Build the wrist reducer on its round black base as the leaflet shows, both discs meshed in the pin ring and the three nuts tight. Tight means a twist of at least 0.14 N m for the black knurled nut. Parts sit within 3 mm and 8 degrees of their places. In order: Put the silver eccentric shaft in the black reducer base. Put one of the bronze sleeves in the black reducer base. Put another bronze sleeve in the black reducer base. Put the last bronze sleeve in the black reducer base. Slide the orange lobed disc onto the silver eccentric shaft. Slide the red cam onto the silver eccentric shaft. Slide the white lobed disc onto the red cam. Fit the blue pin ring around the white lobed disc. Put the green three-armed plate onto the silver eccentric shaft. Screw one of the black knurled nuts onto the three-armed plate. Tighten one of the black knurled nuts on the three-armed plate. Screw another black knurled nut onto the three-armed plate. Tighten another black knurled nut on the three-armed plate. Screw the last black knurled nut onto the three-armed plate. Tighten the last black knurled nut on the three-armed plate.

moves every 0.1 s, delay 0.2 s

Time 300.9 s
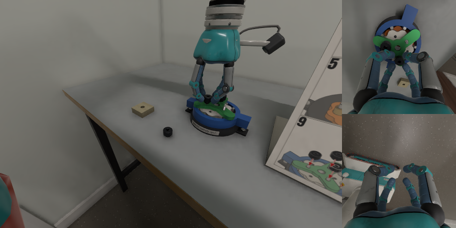C534 R554642124500600500412500452030t500478623i521500623m500522623r479500623e589525132 L523532315501600501553500415026t500519623i521500623m500480624r480500623e454468337 E534534

L500498499500443500500
L500499500500443500500
L500499500500443500500
L499499500500443500500e500498500
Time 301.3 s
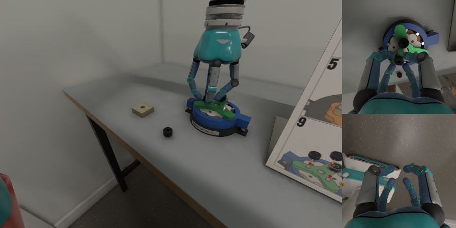C534 R554642124500600500412500452030t500478623i521500623m500522623r479500623e589525132 L523532315501600500599499487026t500519623i521500623m500480624r480500623e454468337 E534534

L499499500500442500500
L500498499500441500500
L500499499500442500500
L500500500500442500500
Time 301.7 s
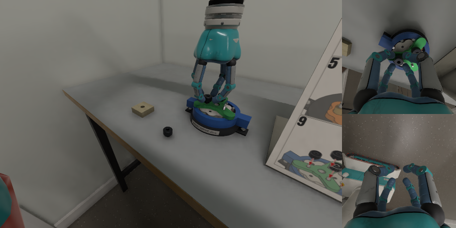C534 R554642124500600500412500452030t500478623i521500623m500522623r479500623e589525132 L522532315501600500573499568026t500519623i521500623m500480624r480500623e453468337 E534534

L500499500500443500500
L500499500500442500500
L500500499500443500500
L500501499500442501500
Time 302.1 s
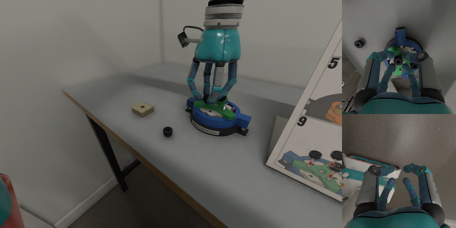C534 R554642124500600500412500452030t500478623i521500623m500522623r479500623e589525131 L522532315501600500493500600026t500519623i521500623m500480624r480500623e453469337 E534534

L499501500500446501500e501499500
L499500500500466500500
hold
hold
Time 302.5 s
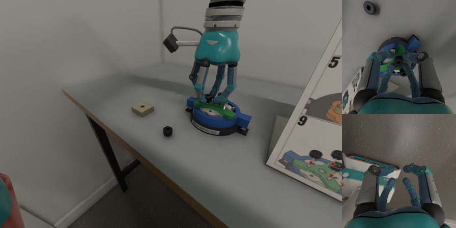C534 R554642124500600500412500452030t500478623i521500623m500522623r479500623e589525131 L522532315501600500424500565026t500519623i521500623m500480624r480500623e453469337 E534534

L500499500500500500500
Lt500497501i495500500m500505500r505500500
Lt500496501m500506500
Lt500495500i494500500m500506500r506500500
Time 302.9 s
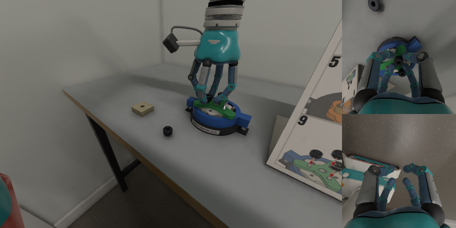C534 R554641124500600500412500452030t500478623i521500623m500522623r479500623e589525131 L522532315501600500421501561026t500519623i521500623m500480624r480500623e453469337 E534534

Lt500494500i494500500m500507500r506500500
Lt500494499i499500499m500502499r506500499
Lt500497498i495500497m500506497r504500498
Lt500493495i488500494m500513493r511500494
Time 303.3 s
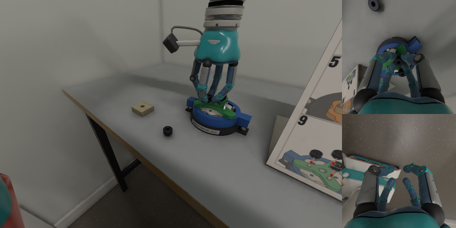C534 R554641124500600500412500452030t500478623i521500623m500522623r479500623e589525131 L522532315501600500421501561016t500515624i516500624m500485625r486500624e453469337 E534534

Lt500491494i484500492m500516491r514500492
L500498499500504500500i485500493m500515492r513500493
L500498500500525500500t500491496i486500493
L500498500500547500500m500514493
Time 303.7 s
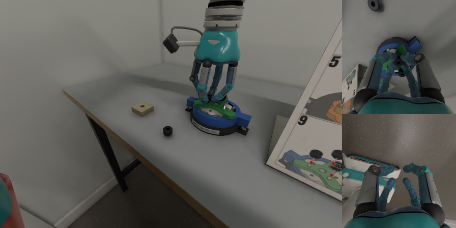C534 R554641124500600500412500452030t500478623i521500623m500522623r479500623e589525131 L522532315501600500421501562014t500514623i515500623m500486623r487500623e453469337 E534534

L500498500500557500500
L500498500500558500500
L500498500500558499500t500491495i486500493m500515492r513500493
L500498500500559499500
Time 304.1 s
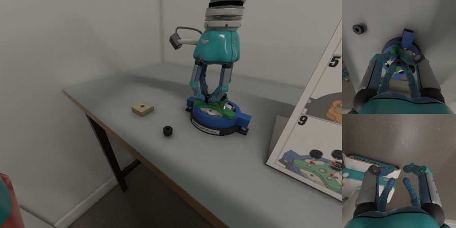C534 R554641124500600500412500452030t500478623i521500623m500522623r479500623e589525131 L522532315501600500479500598014t500514623i515500623m500486623r487500623e453469337 E534534

L500498500501559500500e500495500
L500498500501559500500t500490495i484500492m500517491r515500492
L500498501500560500500t500488494i482500491m500519490r517500490
L500498501500559500500i482500490m500520489r518500490
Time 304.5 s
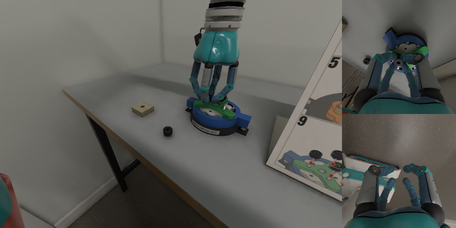C534 R554642124500600500412500452030t500478623i521500623m500522623r479500623e589525131 L522533315501600500563499578014t500514623i515500623m500486624r487500623e454469337 E534534

L500498501500559500500r518500489
L500498501500559499500
L500498501500559499500
L500498501500559499500e499496500
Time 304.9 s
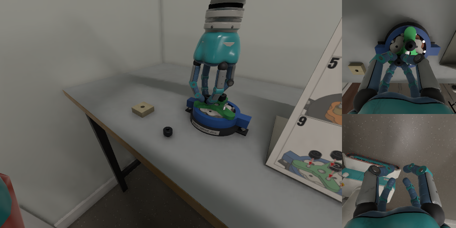C534 R554642124500600500412500452030t500478623i521500623m500522623r479500623e589525132 L522533315500600500600500498014t500513623i514500623m500486624r487500623e454469337 E534534

L501498501500559500500
L501498501501559500500
L501498501501559499500
L501498501500559499500
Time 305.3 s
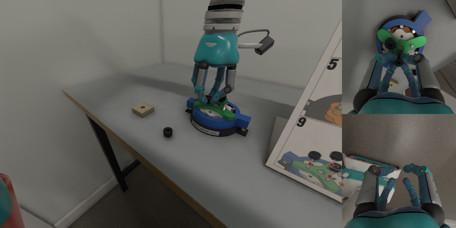C534 R554642124500600500412500452030t500478623i521500623m500522623r479500623e589525132 L522533315501600500561500421014t500514623i514500623m500486623r487500623e454468337 E534534

L501498501500559500500
L501498501500559500500
L501498500500558500500
L501498500500558500500e501496500
